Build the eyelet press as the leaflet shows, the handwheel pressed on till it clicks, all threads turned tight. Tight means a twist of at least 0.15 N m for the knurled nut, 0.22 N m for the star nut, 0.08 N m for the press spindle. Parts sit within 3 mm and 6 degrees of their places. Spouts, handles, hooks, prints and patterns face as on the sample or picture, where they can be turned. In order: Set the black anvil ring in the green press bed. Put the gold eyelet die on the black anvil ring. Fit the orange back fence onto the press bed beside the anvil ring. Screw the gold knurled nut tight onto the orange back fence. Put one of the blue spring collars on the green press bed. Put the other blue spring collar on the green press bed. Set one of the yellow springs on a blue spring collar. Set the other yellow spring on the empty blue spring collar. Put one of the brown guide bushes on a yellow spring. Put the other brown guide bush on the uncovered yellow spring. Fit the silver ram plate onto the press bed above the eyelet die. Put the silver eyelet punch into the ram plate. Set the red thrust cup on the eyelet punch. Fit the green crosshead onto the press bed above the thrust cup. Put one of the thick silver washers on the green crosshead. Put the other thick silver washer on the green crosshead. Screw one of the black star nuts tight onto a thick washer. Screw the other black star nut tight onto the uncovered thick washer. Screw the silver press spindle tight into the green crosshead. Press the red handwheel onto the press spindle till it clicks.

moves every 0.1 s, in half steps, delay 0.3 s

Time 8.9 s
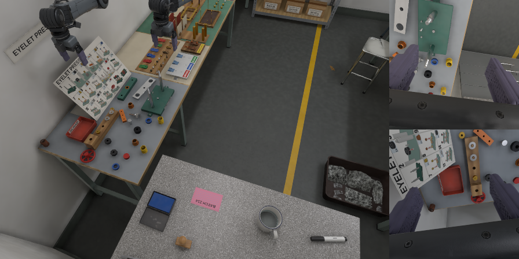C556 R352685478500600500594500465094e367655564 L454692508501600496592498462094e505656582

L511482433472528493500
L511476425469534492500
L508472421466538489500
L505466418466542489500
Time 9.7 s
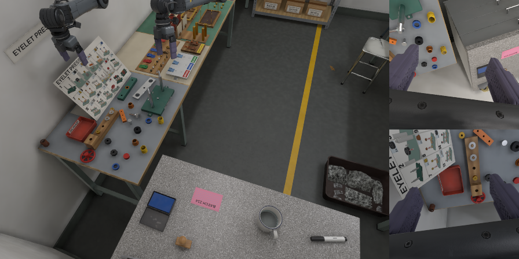C556 R352685478500600500594500465094e367655564 L458683479500589455564465431094e526651560

L493446437468558477500e559444422
L494448444471558476500e557434428
L497452454476558473500e553426431
L501456464479558470500e549418436
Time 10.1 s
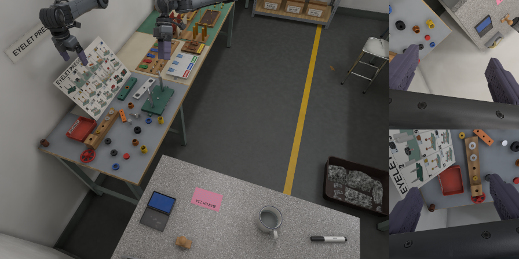C556 R351685479500600500594500465094e367655564 L456672463489575435526439425094e538641544

L509458471483556467500e547410441
L518464477486552464500e543406446
L528466483491550462500e536400452
L537470489494546461500e533398461
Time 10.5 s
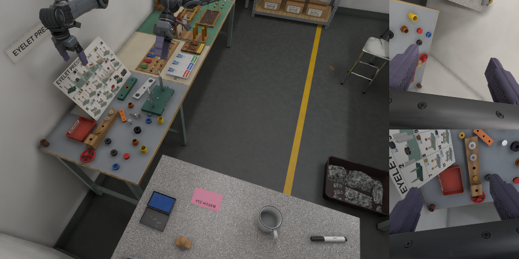C556 R351685478500600500594500465094e367655564 L456661453474567430479426437094e550623530

L546470492497542460500e527398470
L555472496500536461500e521398480
L565470498505532461500e516398487
L570468502507528462500
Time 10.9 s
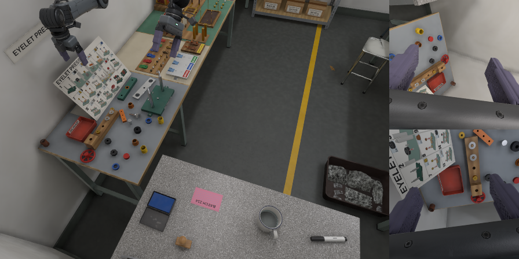C556 R352685478500600500594500465094e367655564 L463654450469571436437435457094e557601521

L571466505508522464500
L572464509509516467500e503422503
L572462509509514467500e501430509
L569464510507510471500
